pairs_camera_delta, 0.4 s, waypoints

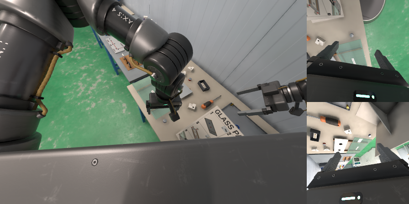R 387 1 452, -59 23 78, -39 76 -52, 110. L 41 41 472, 0 49 87, -100 6 -3, 110. Base. Camera 1505, 0 -49 -87

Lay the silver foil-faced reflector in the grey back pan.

R: position x=-52 y=-23 z=+15 rotation rx=+15.0 ry=-13.7 rz=-25.4 | L: position x=+0 y=+0 z=+0 | base forward=+0 left=+0 turn_left=+0.0
